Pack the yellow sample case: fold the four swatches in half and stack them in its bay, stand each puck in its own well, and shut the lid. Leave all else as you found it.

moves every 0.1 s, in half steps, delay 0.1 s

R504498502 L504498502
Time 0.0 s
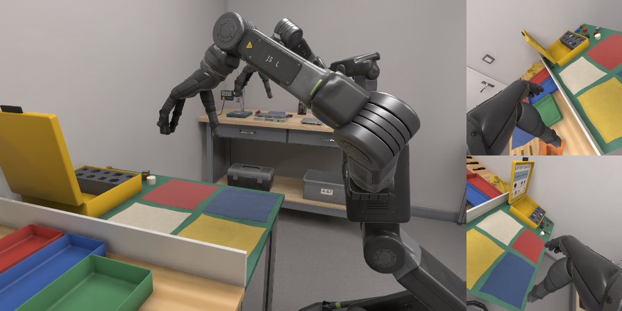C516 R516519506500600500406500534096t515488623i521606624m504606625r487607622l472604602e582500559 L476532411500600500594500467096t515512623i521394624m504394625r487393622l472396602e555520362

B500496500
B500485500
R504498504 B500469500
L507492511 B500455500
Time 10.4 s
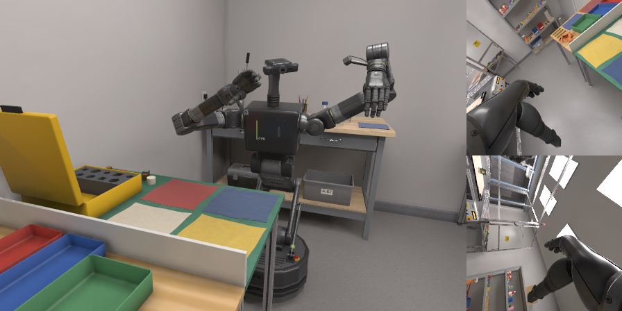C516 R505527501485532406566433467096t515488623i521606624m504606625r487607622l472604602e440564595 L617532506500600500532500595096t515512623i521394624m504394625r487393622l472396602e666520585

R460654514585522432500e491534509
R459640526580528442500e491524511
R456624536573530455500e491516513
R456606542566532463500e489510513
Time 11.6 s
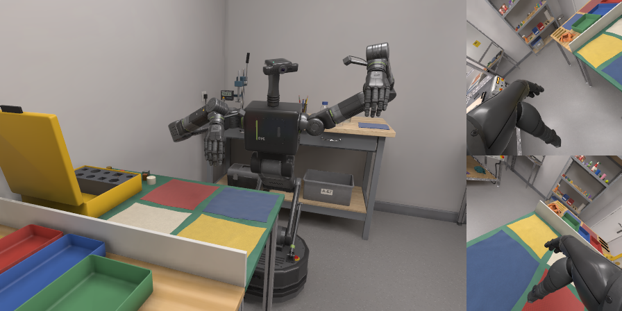C516 R487585525510599495487496401096t515488623i521606624m504606625r487607622l472604602e434573602 L617532506500600500532500595096t515512623i521394624m504394625r487393622l472396602e666520585

R495506512508504499500
R497502506
hold
hold
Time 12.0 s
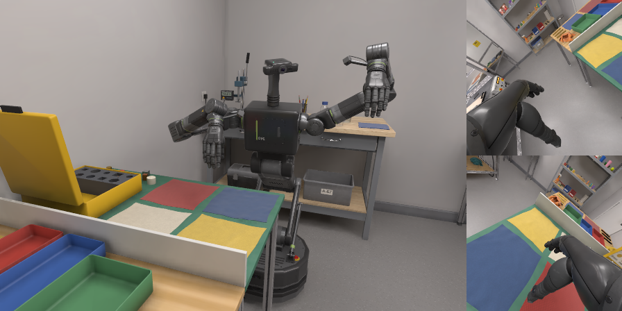C516 R486586526510599499485500401096t515488623i521606624m504606625r487607622l472604602e434573602 L617532506500600500532500595096t515512623i521394624m504394625r487393622l472396602e666520585

hold
hold
R498496504
R497494506
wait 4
L504498502
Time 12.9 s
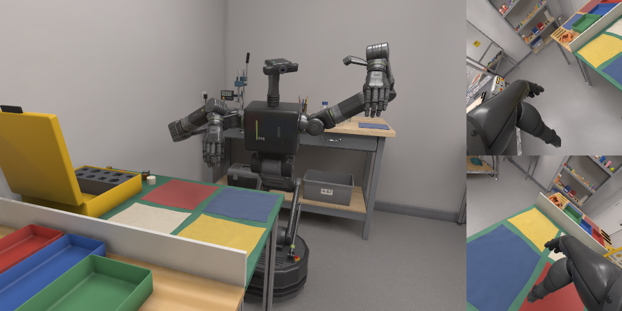C516 R486586527510599499485500401096t515488623i521606624m504606625r487607622l472604602e434573602 L617532506500600500532500595096t515512623i521394624m504394625r487393622l472396602e666520585

L512500503500496502500
L526504505500492504500
L540510506499488506500
L550516507499486508500e526530517
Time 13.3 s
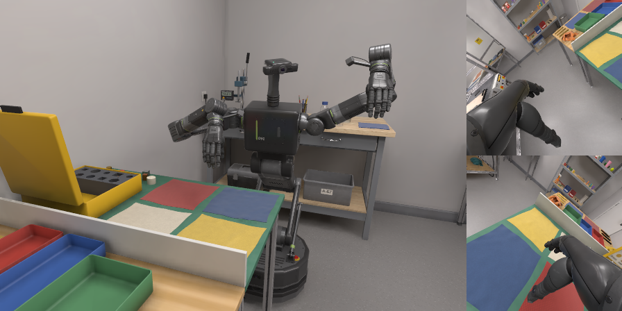C516 R486586527510599499485500401096t515488623i521606624m504606625r487607622l472604602e434573602 L622533507497600500528501596096t515512623i521394624m504394625r487393622l472396602e668523586

L558524506501482510500e530538519
L562532506503482512500e532548517
L562542506503480514500e535562514
L558552504503480514500e533570509
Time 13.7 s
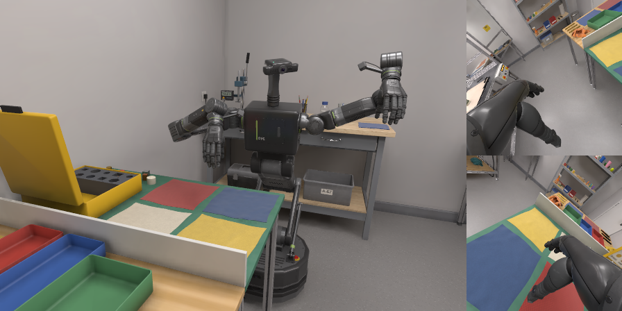C516 R486586527510599499485500401096t515488623i521606624m504606625r487607622l472604602e434573602 L634540507488599500515502599096t515512623i521394624m504394625r487393622l472396602e675533590

L548560501504482517500e530580505
L532568497506484519500e522584496
L515576491506486519500e516592486
L493578485506490519500e507596475
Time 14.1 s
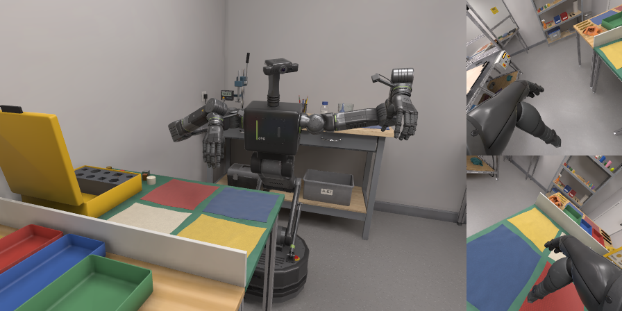C516 R486586527510599499485500401096t515488623i521606624m504606625r487607622l472604602e434573602 L641554506475597501503499600096t515512623i521394624m504394625r487393622l472396602e680551590

L468580479508494519500e494596459
L438582474508500517500e479594446
L411582469509504513500e465588432
L379574467509510509500e450580420
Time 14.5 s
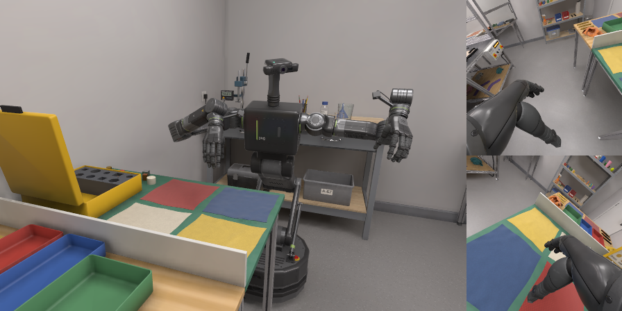C516 R486586527510599498485500401096t515488623i521606624m504606625r487607622l472604602e434573602 L630571501463593507502494600096t515512623i521394624m504394625r487393622l472396602e677571579

L352568469508516505500e435566411
L335556477506520501500e425552410
L330546489502524496500e420536415
L327534500499526494500e414522419
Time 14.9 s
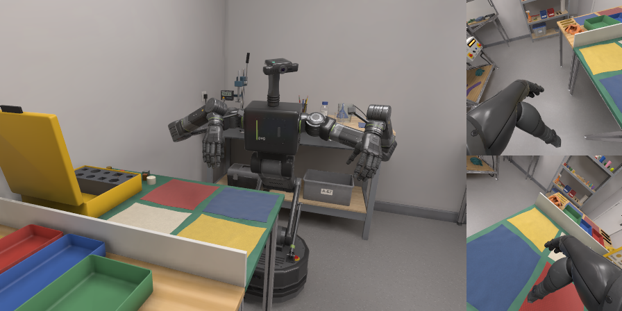C516 R486586527510599499485500401096t515488623i521606624m504606625r487607622l472604602e434573602 L594585496465592517518489598096t515512623i521394624m504394625r487393622l472396602e662582561

L330520513495526491500e411508425
L339510522493524489500e411496430
L350502529489524487500e414486439
L366496534487522487500e419478449
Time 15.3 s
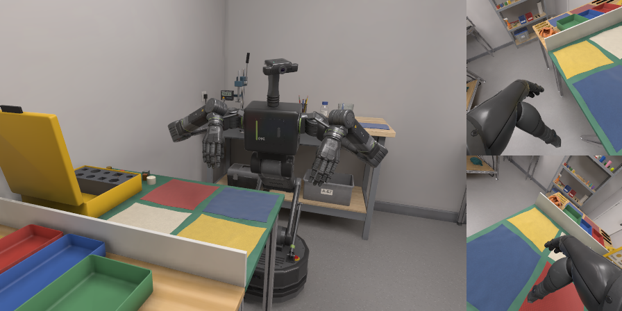C516 R486586527510599499485500401096t515488623i521606624m504606625r487607622l472604602e434573602 L565588499475595518532491594096t515512623i521394624m504394625r487393622l472396602e644581546

L383494538485520486500e424476458
L398494538485518486500e431474467
L416494536485514488500e440476474
L432492531487512491500e452476481
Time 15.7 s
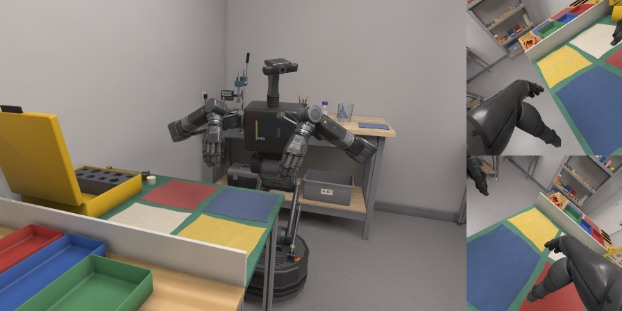C516 R486586527510599498485500401096t515488623i521606624m504606625r487607622l472604602e434573602 L544587506486599510544497590096t515512623i521394624m504394625r487393622l472396602e629576539

L449496525489510493500e463482486
L466494519492508495500e475486491
L483496512
L493498505
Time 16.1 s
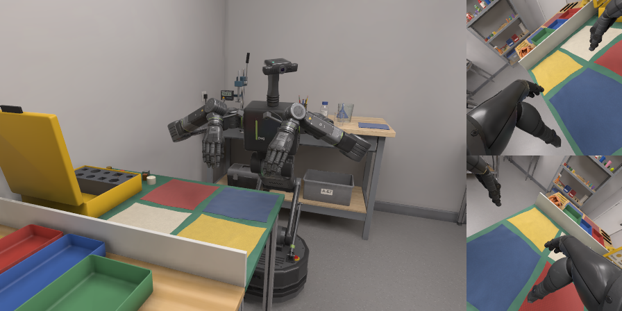C516 R486586527510599499485500401096t515488623i521606624m504606625r487607622l472604602e434573602 L536586509491599505548500588096t515512623i521394624m504394625r487393622l472396602e623573537

L500498502
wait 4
L502496502
hold
hold
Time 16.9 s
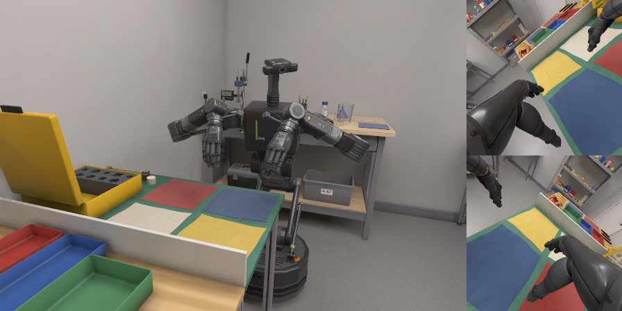C516 R486586527510599499485500401096t515488623i521606624m504606625r487607622l472604602e434573602 L536586509491599506548500588096t515512623i521394624m504394625r487393622l472396602e623573537

hold
R502508500t500502501i500499500m500499500r500498500l500499501 L500506504t500497501i500501500m500501500r500502500l500501501
R504518500t500509502i500495501m500497500r500496500l500497502 L498516504t500491503i500505502m500503501r500505500l500503502
R504526500t500504501i500496501m500496500r500496500 L495526506t500496501i500504501m500504500
R506528503t500511503i500490502m500495501r500495500l500496502 L493530505t500489502i500509502m500505500r500505500l500504502
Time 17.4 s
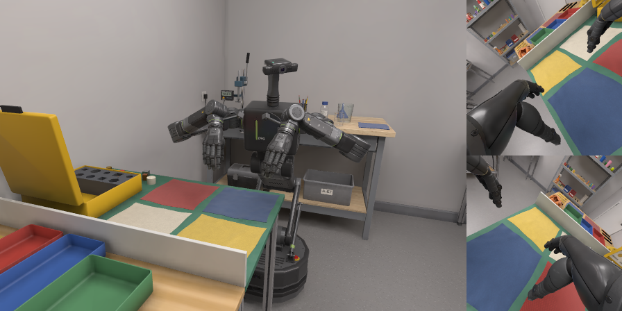C516 R486589526510599499485500401094t515494625i521602625m504604625r488603622l472602604e434575602 L536589510491599506548500588094t515506625i521398625m504396626r488397622l472398604e624574537

R506530501t500501500i500497500m500498500r500498500l500499500 L493532505t500500499i500502500m500500499r500502500l500501500
R506532501t500503500i500496500m500495500r500495500l500497501 L494532503t500497500i500504500m500504500r500505500l500503501
R506536501i500499499r500495500l500501500 L496536504t500500499i500502499m500505500r500505500l500499500
R506538501t500501499i500496500m500496500r500495500l500496502 L493538505t500497499i500503499r500505500l500504502
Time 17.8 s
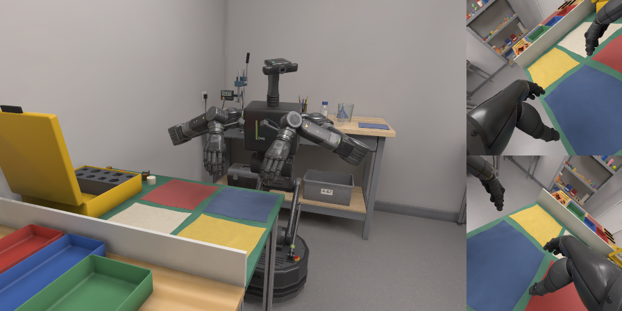C516 R487596526510599498485500401085t515498625i521596626m504599625r488598622l472599605e434578603 L534596510491599505548500588085t515502625i521404626m504401625r488403622l472401605e624578538

R506540501t500502499i500496500m500495500r500495500l501494503 L493540505t500497500i500503500m500505500r500505500l501506503
R506540501t500503500i500495500m500495500r500495500 L491538505t500495500i500505500m500505500r500505500
R508540501t500505500i500495500m500495500r500495500l500494503 L493540505t500494500i500506500m500505500r500505500l500506503
R508540501t500505500i500495500m500495500r500495500l500497501 L493540505m500507500r500505500l500503501
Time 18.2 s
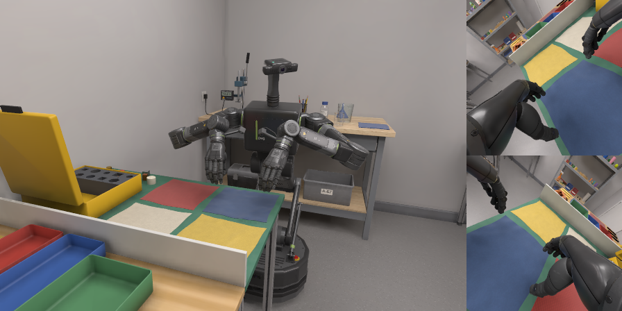C516 R489605526510599499485500401076t515501625i521590625m504593625r488592622l472593608e435583604 L533605511491599506548500588074t515497624i521409625m504407625r488409622l472407608e624583539

R508540501i500495500m500495500r500495500l500496501e500516504 L493540505t500496500i500505500m500505500r500505500l500504501
R506538499t500506500i500495500m500493500r500495500l500495500e500514504 L491538505t500495500i500506500m500505500r500505500l500505500e500514504
R504536498i500495500m500495500r500495500l500497500 L493538505m500505500r500505500l500503500
R506534501t500507500i500495500m500495500r500495500l499500499 L496532504t500496500i500505500m500505500r500505500l499500499
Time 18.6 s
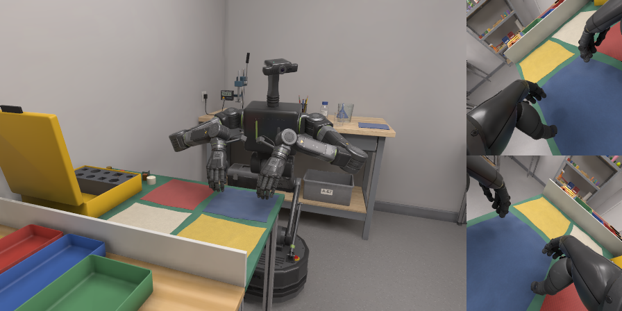C516 R490613525510599499485500401063t515507624i521584625m504586625r488586622l473583611e435586605 L531613512491599505548500587062t515491624i521416625m504414625r488415621l473417611e624586540

R506532503t500504500i500495500m500495500r500495500l499503498 L496532504t500496500i500505500m500505500r500505500l499497498
R506530501t500504500i500495500m500495500r500495500l499501498 L494530503t500496500i500505500m500505500r500505500l499499498
R504526500t500504500i500496500m500495500r500495500l499497498 L494526503t500496500i500505500m500505500r500505500l499503498
R504522500t500504500m500495500l499507498 L496522504t500496500i500503500m500505500l499493498
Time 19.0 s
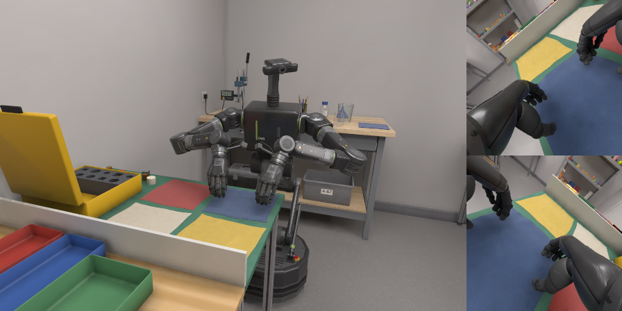C516 R491620525510599499485500401052t515512624i521578625m504580626r488579622l473582610e436590606 L530620512491599506548500588051t515487624i521422625m504420625r488421622l473418610e623590541

R504510500t500504500 L500512504m500501500l500495499
R502502502t500506499i500496499l500501500 Lt500488498i500506499m500503499l500499500
Rt500501500i500499500l501497500 Lt500499500i500501500m500501500l500506500
R500498502t500501500l500493500 Lt500492499i500504500m500504500l500507500
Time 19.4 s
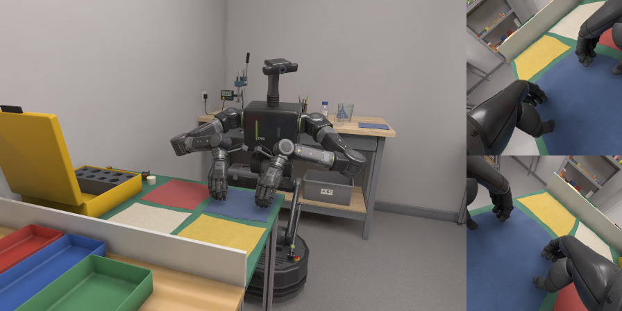C516 R491622525510599499485500401043t515518624i521575625m504577625r488578622l473585610e436591606 L530622512491599506548500588039t515479623i521426625m504423625r488423622l473416610e623591541

Lt500504501i500497501m500500501l500503500
Ri500501500l500496500 Lm500499500l500502500
Rl500497500 Li500497500
R502498500
hold
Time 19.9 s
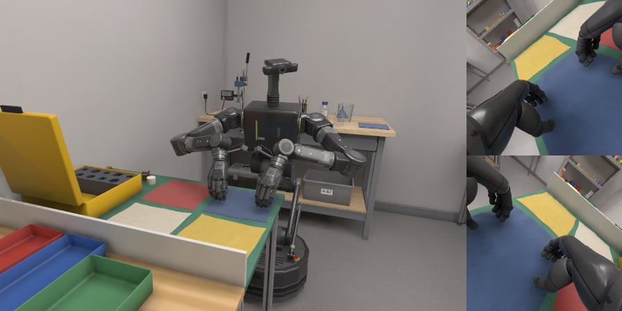C516 R491622525510599499485500401045t515517624i521577625m504577625r488578622l472580609e436591606 L530622512491599506548500588044t515482624i521424626m504423625r488423622l472420609e623591541

hold
hold
R502502502 L500502502
R502506502 L500508502
R500510502 L500512502
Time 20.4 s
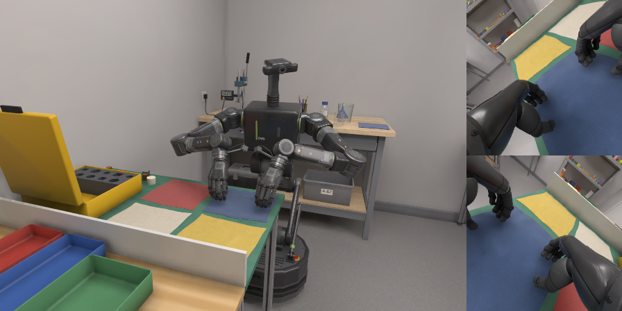C516 R492623525510599499485500401045t515517624i521577625m504577625r488578622l472579609e436591606 L530623512491599505548500588044t515483624i521423625m504423625r488423622l472420609e623591541

R500510502 L500510502
R500510502 L500510502
R502510502 L502508502
L502506500
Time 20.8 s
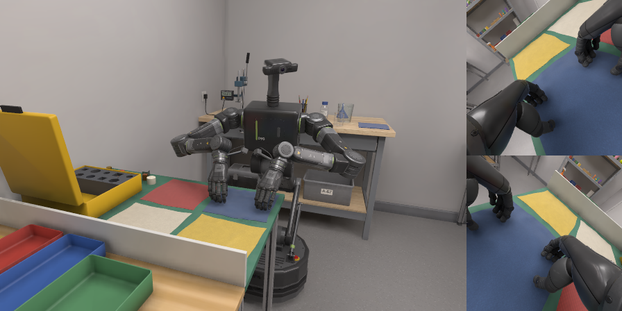C516 R491625525510599498485500401045t515517624i521577625m504576625r488578622l472579609e436593607 L529625512491599505548500588044t515483624i521423625m504423625r488423622l472420609e623592542

hold
Rm500501500
Lm499500501
hold
R500502502498502500500 L502502502498500500500
R500502502494502499500 L502502502494498503500
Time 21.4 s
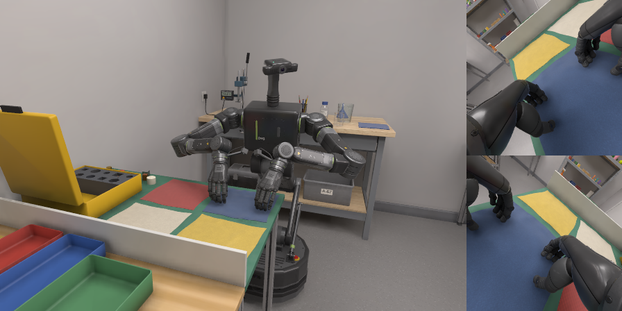C516 R491625525510599497484499401045t515517624i521577625m504576625r488578622l472579609e436593607 L529625512490599504549501587044t515483624i521423625m504424625r488423622l472420609e624593542

R502500504494500501500t500503500i500498500r500495500l500496500 L504502504494498503500t500497500i500501500r500504500l500505500
R502502504496500502500t500512498i500494499m500498500r500494500l500495500 L502502502t500490499i500505500m500502500r500506500l500506500
Rt501520496i500490498m500495499l500495500 Lt501483497i500508499m500504499
R500502500t502522495i500490498m500494499r500497500l500497500 Lt501482497i500508499m500505499r500503500l500503500
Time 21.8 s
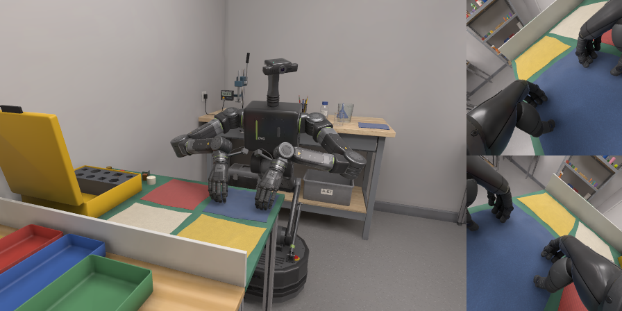C516 R492625526509599494484496401040t515520624i521573625m504576625r488573622l472575609e436594608 L529625513489599502548504588041t515481624i521426625m504424626r488427622l472425609e624593542

Rt500494501i500504501m500500501r500503500l500503500 Lt501488498m500504499r500503500l500504500
Ri500507502 Lt500497500m500504500r500504500l500505500
Rt499484503l500503500 Lt499503501r500505500l500505500
Rt499491501m499503501 Lt499504501r500504500
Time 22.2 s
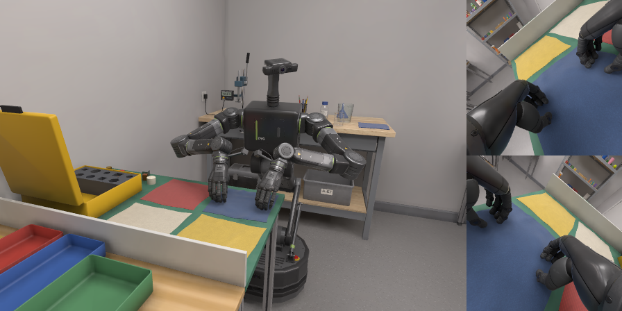C516 R492625525509599494484495401035t516524624i521574626m504574625r488575622l472577609e436594608 L529625512489599501548504588022t516468623i521433624m504428625r488432622l472431609e624593542

Rt499495501i500499500m499500501r500498500l500498500 Lt499504501i500499501r500502500
Ri500498500 Lt500506501i500497501m500501500r500498500l500497500
Rt499496501 L502500504500500500500t500508501i500496501m500499500r500494500l500494500
Rt499496501 Lt500509501i500496500r500493500l500493500
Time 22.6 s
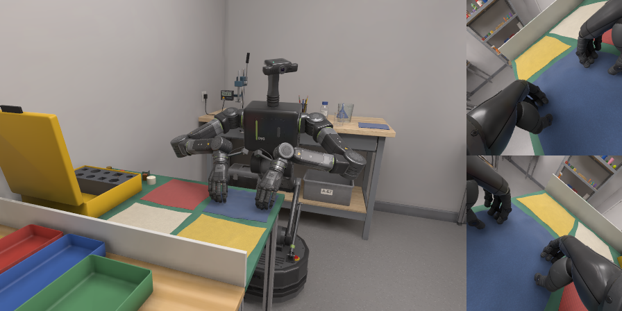C516 R492625525509599494484495401036t515522624i521573626m504573626r488573622l472576609e436593608 L529625512489599501548504588027t515471623i521430625m504428625r488432622l472429610e624593542

L502500502t499509501
Rm500500499 Lt499509501
Rt500501500i500498500m501498499r500495500l500495500 Lt499507501i500501500m500502500r500501500l500501500
Rt500507499i500495499m501496499r500493500l500493500 Lt500500501m500501500r500505500l500505500
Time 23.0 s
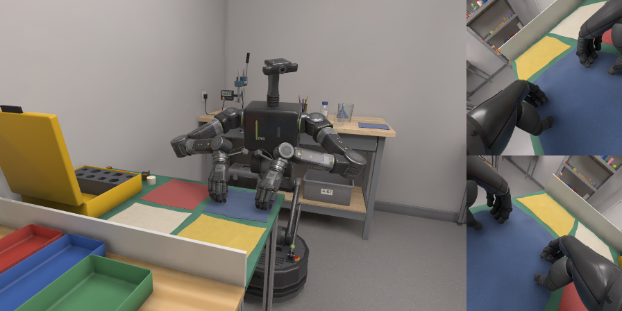C516 R492625525509599494484495401035t515522624i521572626m504573625r488572622l472574609e436593608 L529625512489599501548504588033t515475623i521428625m504428625r488427622l472425609e625593542

Rt501513497i500492498m500495499 Lt500493500i500504500m500502500
Rt501514497i500493498m500495499l501496500 Lt501488498i500506499m500502499r500504500
Rt500498501i500502501m500500501r500501500l501501500 Lt502480494i500511497m500505498r500503500l501503500
Rt499498501i500500501m500499500r500498500l500498500 Li500509498m500506499r500503500l501503500
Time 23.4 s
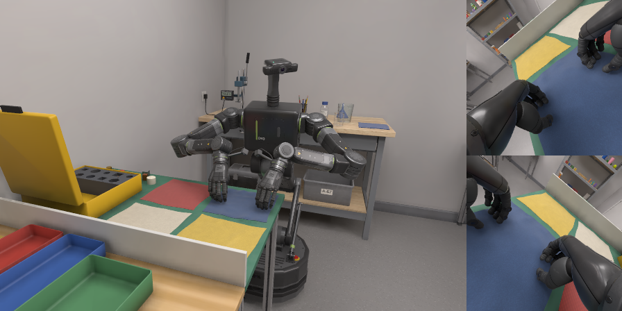C516 R492626525509599494484496401018t516533622i521565624m504568624r488566622l473568609e436594608 L530626512489599502548504588017t516464622i521435624m504431624r488433622l472430610e625594542

Rt499492502i500503501m500500501r500503500l500503500 Lt500493498i500504499m500504500r500503500l500503500
Rt499493501m500501501 Lt498518505i500493502m500499502r500497500l500497500
Rt499497501i501500500r500498500l500498500 Lt498516505i500493502r499500500l500499500
Rt500504500i500497500m500499500r500495500l500495500 Lt499513504i500496502m500500501r500499500l500499500
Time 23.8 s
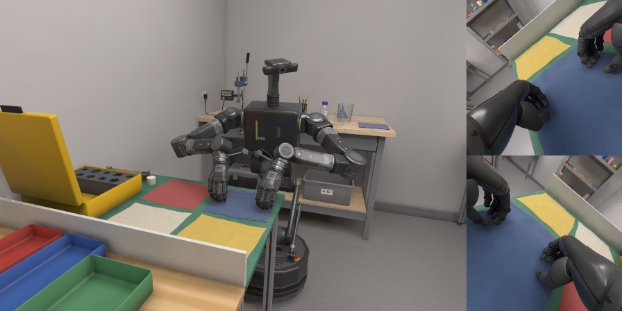C516 R492625525509599494484495401024t515529624i521568625m504568625r488568622l472570609e436594608 L530625512489599501548504588020t515468623i521434625m504433625r488432622l472430610e625594542

Rt501511498i500493499m500498499 Lt500505502
Rt501513497i499493499m500496499r500497500l500497500 Lt500505501
Rt501517495i499491498m500494499r500498500l500498500 Lt500502501r500503500l500503500
Rt500510496i500494498m500495499r500498500l500498500 Lt500494499i500504499m500502500r500506500l500506500
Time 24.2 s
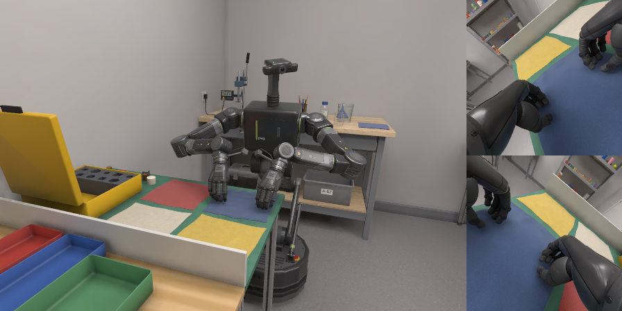C516 R492625525509599494484495401002t517544620i520558624m504565624r488562622l472564609e436594608 L530625512489599501548504588021t515469624i521434625m504434625r488435622l472432610e625593542

Rt499487503i501505501m500498501r500502500l500503500 Lt501488497i500507498m500503499
Rr500503500l500503500 Lt501486496i500508498m500504499
Rt499489504i500505502m500502501r500499500l500499500 Lt502483494i500509498m501507498r500502500l500502500
Rt500502500i500499500m500501500r500496500l500495500 Li500506498
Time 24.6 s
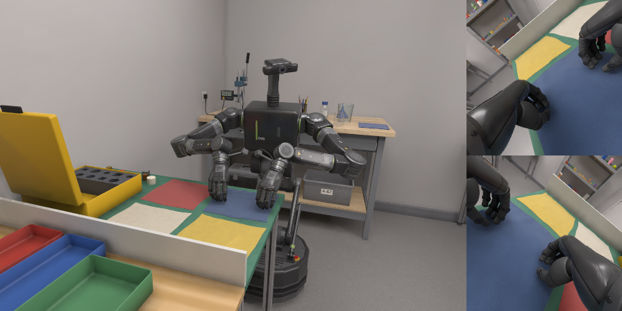C516 R492625525509599494484495401017t516532623i521564625m504564625r488564622l472566609e436594608 L529625512489599501548504588002t517456620i521442623m504436625r488439622l472437610e625593542

Rt501513497i499493498m500499499 Lt498513504i500495502m500501500r500498500l500498500
Rt502518494i499490497m500496499 Lt498516505i500495502m500499501r500497500
Rt502518493i499491497 Lt499513505i500497502m499500502r500499500l501500500
Rt502516492i500491497m500494498r500499500 Lt500500501m500498501r500504500l500504500
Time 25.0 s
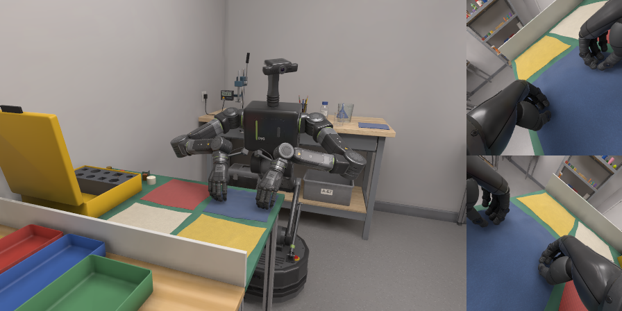C516 R492625525509599494484496401000t517546620i520557623m504563624r488560622l472561609e436594608 L529625512489599501548504588011t515464623i521438625m504439624r488437622l472436610e625593542

Rt498487505i501505502m500500501r500501500l500502500 Lt501492498i500505499m500501500
Rt499490504i501504502r500499500l500499500 Lt501487496i500507498m500502499r500505500l500504500
Rt500500501i500498500m500500501r500498500l500498500 Lt501492497i500504498
Rt500495502i500499501m500498502r500499500l500499500 Lt501492497i500504498m500503499
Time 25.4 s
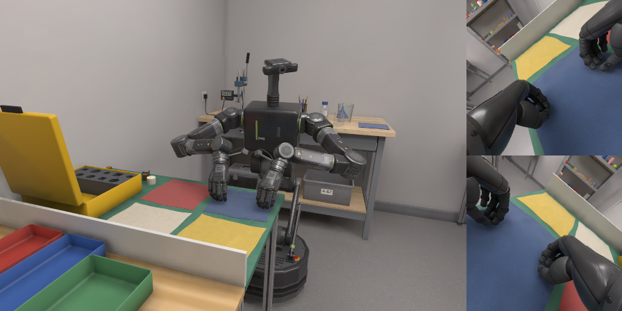C516 R492626525509599494484496401005t515540623i521559625m504560624r488559622l472561610e436594608 L529625512489599501548504588000t516455621i521444624m504440624r488443622l472441610e625594542

Rt500503500i500499500m500501501r500498500l500498500 Lt501493497i500504498m500503499r500501500l500501500
Rt501509497i500496498m500498499r500498500l500498500 Lt499510503i500496501m500499501r500499500l500499500
Rt500496501i500500501m500499500r500501500l500501500 Lt500504502i500499501m500499501r500501500l500501500
Rt499494502i500503501m500501501r500498500l501498500 Lt499508504i500497502m500499502r500501500l500500499
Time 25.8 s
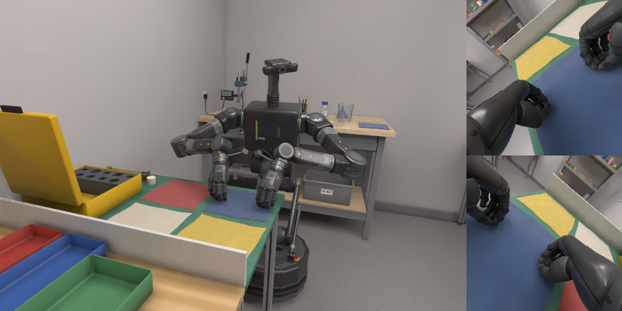C516 R492625525509599494484495401001t516542623i521557625m504559624r488558622l472560610e436594608 L530625512489599501548504588003t516459623i521441625m504441624r488443622l472441610e625594542

Rt500499500i499500500m500500501 Li500501501m500503501r500501500
Rt500498501i500498500m500499501r500499500l500499500 Lt500498500i500501500m500500501r500502500l500501500
Rt500501500i500498500m500500501r500498500l500498500 Lt502484494i499509497m500504499r500503500l500503500
Rt501508497i500495498m500498499r500498500 Lt503477490i499512495m500506497r500503500
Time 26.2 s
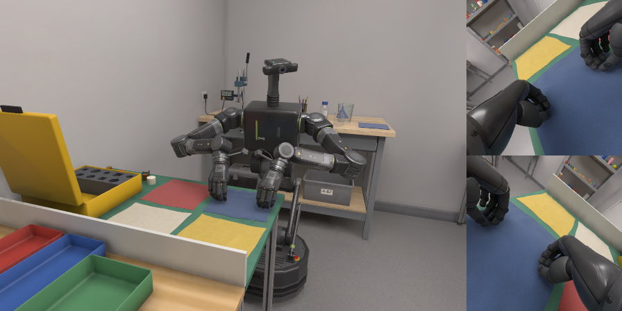C516 R491625525509599494484495401004t515539624i521557625m504559625r488556622l472558610e436593608 L529625512489599501548504588000t516457623i521444625m504442625r488445622l472443609e625593542

Rt502518493i499491496m500496498r500497500l500497500 Lt499506502i500500501m500502501r500498500l500499500
Rt503527487i499486494m500492497 Lt500504503i500502501m500503501r500505500l500504500
Rt505531482i499482492m500490496 Lt500504503m500503501
Rt500494503i501499501m500499502r500495500l500495500 Lt500498501i500505500m500504501l501505500
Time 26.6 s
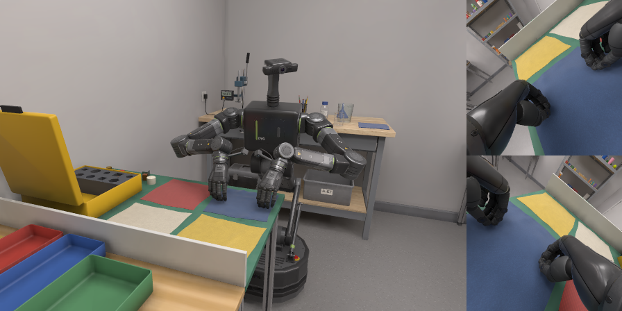C516 R492626525509599494484496401000t515550620i521556625m504554623r488554622l472555610e436594608 L530625512489599501548504588000t515458624i521445626m504446625r488449622l472446609e625593542

Rt500493504i500497501m500499502r500494500l500494500 Lt500496500i500506500m500505500r500504499l501505500
Rt500494504i499496500m500498502r500494499 Lt500495500i500506499m500500499
Rt500499502i499494500m500496501r500495499 Li500507498m500499499r500502500
Rt501503501i500494499 Lt502483493i499510496m500506497
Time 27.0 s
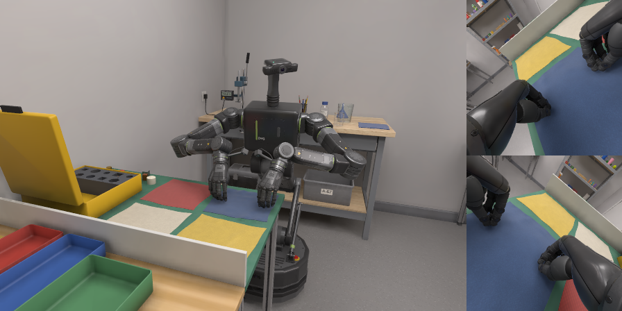C516 R492625525509599494484495401000t514543624i521554626m504553625r488548622l472549610e436593608 L529625512489599501548505588000t514456625i521447626m504446625r488452621l473451609e625593542

Rt501504500i500493499m501500500r500499500 Lt504467484i498520491m501512496
Rt502512495i499491497m501495498 Lt507456474i497526487m501515494
Rt504530486i497481492m501489495 Lt507458475i497526487
Rt506543475i496475487m501485493 Lm500512494
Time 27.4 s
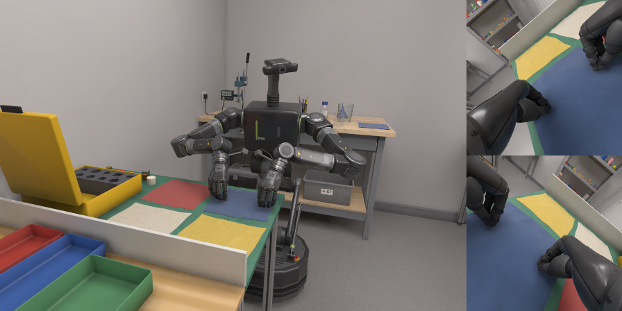C516 R491625525509599494484495401000t514546624i523550625m504551626r488547622l472549610e436593608 L530625512489599501548504588000t516451624i522447627m507451625r488453622l473451609e625593542

Rt507543475i496475487m501485493 Li496528486
Rt508539476
Rt508534478 Lt506462476
Rt508534478i496477488m504486493
hold
hold
Rt508535478i496477487
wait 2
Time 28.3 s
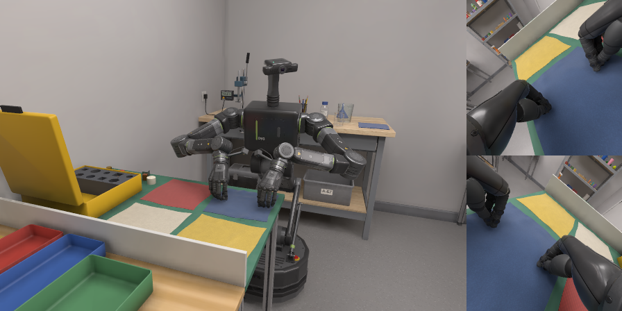C516 R492625525509599494484495401000t513554622i522548625m502550626r488547622l472549610e436593608 L529625512489599501548504588000t515450624i522448626m505451625r488453622l473451609e625593542

hold
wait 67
R500498504 L502496502
R500494504 L502492502
R500488504 L500486500
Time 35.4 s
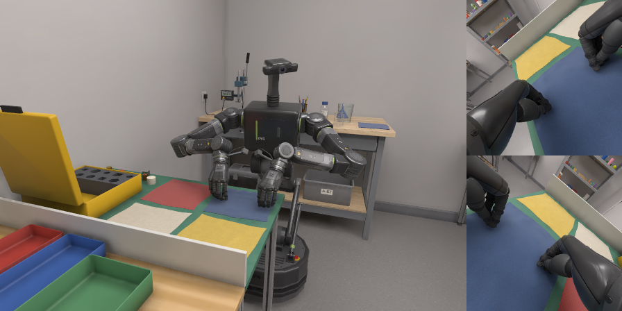C516 R492625525509599494484496401000t513556621i522548625m502549626r488547622l472549610e436593608 L530625512489599502548504588000t515450624i522448626m505451625r488453622l473451609e625593542

R500482502 L500480500
R500478502 L500478502
R500480500 L500480502
R500482500 L500482502
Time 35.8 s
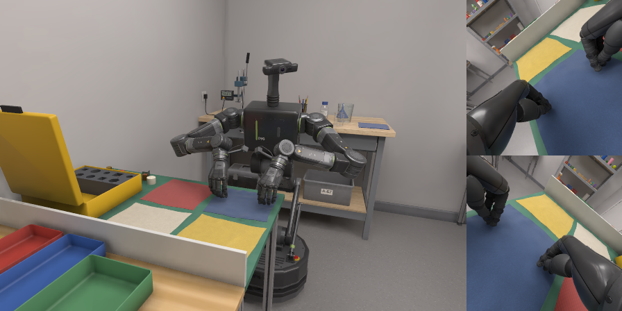C516 R491621525509599494484496401000t513556621i522548625m502548626r488547622l472549610e436592607 L530621512489599501548504588000t515450624i522448626m505451625r488453622l473451609e624592542

R500486500t502487504i500502500m502502500r500504500l500504500 L500486502t500506501i499502499m499499500r500496500l500496500
R502490502i500503500 L500490502t500507500i499501500m498498501
Rt501488504 Lt499506500i500501500m498498501
Rt500489503i500501500 Lt500497497i500505498m499500500
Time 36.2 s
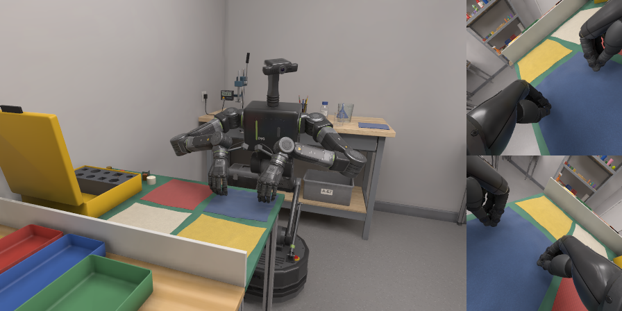C516 R492620525509599494484496401000t514553622i522551625m503551626r488551622l472553610e436591607 L529620512489599501548504588000t515456624i522447626m504450625r488449622l473448609e624591541

Rt499489502i501501500 Lt500497498i500504499m499500500
Rt499488502i501501501m500500499 Lt500498499i500501500
Rt498491501i501500500m500499499 Li499500500
Rt498493502i502500501 Li500501500
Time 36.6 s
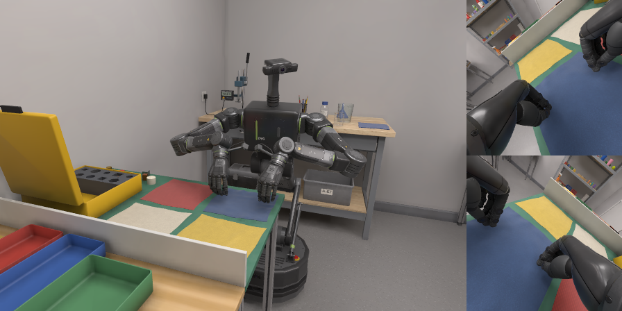C516 R492620525509599494484496401000t514552621i523549625m503550625r488551622l472553610e436591607 L529620512489599501548504588000t514457623i522449626m503450625r488449622l473447609e624591541

R500500500504502502500t497491502i501503501m499502500r500502500l500501500 L500500500500498496500t500500499i500499500m500499500r500498500l500498500
R500500498506504505500t497488503i501505502m499503501l500502500 L500500498501498492500t500502500i501496501m500498500
R502498498506502505500t497480503i502512502m499510502r500508500l500506500 L500500498501498492500t500509500i501490501m501492500r500492500l500492500
R500500500t497479503i503515503m499510502r500509500l500506500 Lt500511501i501488501m500491501r500491500l500492500
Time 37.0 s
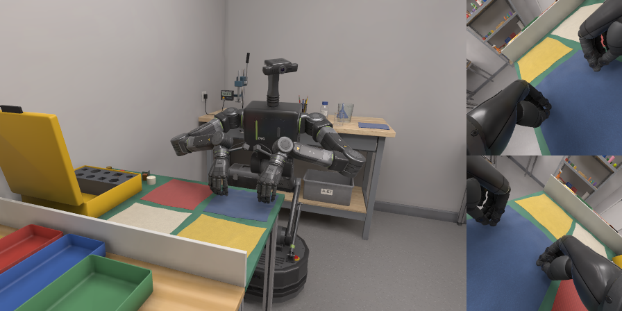C516 R492620525507600497483498402000t513547621i525553626m502552626r488554622l472555610e437591605 L530620512493600502547502588000t514459623i523445627m503447625r488446622l473444609e622590540

Ri502511501m499510501l500506500 Li499494499m501492500l500493500
Rt500494500i500504499m501504499l500505500 Lt501504500l500496500
Rt501499500i498500499m500501499 Lt501501500
Rt502499500i498500499m501502499r500502500l500503500 Lt501501500i499499499m500498500r500498500l500497500
